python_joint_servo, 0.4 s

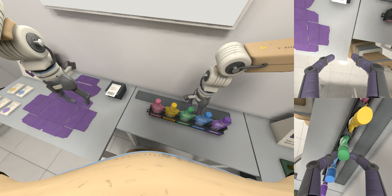R joints 102 34 -113 114 -71 2 163, 347 -246 170, 0 0 -100, 100 9 0, 25, tips 0 -19 146, 0 22 147. L joints 136 41 -123 129 -68 24 -103, 311 280 302, 0 0 -100, -11 -99 0, 40, tips 0 28 146, 0 -29 147. Torso joints 588. Base. Head 0 55. Camera 89 1 647, 57 0 -82, 0 -100 0
right.servo_j([1.777, 0.598, -1.979, 1.994, -1.236, 0.029, 2.844])
right.gripper.move(0.025)
right.move_thumb(0.000, -0.019, 0.146)
right.move_index(0.000, 0.022, 0.147)
left.servo_j([2.368, 0.711, -2.154, 2.256, -1.184, 0.423, -1.792])
left.gripper.move(0.040)
left.move_thumb(0.000, 0.028, 0.146)
left.move_index(0.000, -0.029, 0.147)
torso.move(0.588)
base.move(0.000, 0.000, 0.000)
head.move(0.001, 0.959)

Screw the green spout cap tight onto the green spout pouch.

right.servo_j([1.816, 0.589, -2.033, 1.994, -1.188, 0.050, 2.228])
right.gripper.move(0.040)
right.move_thumb(0.000, -0.030, 0.147)
right.move_index(0.000, 0.030, 0.147)
left.servo_j([2.373, 0.711, -2.152, 2.254, -1.186, 0.430, -1.794])
left.move_index(0.000, -0.028, 0.147)
torso.move(0.587)
head.move(0.002, 0.959)
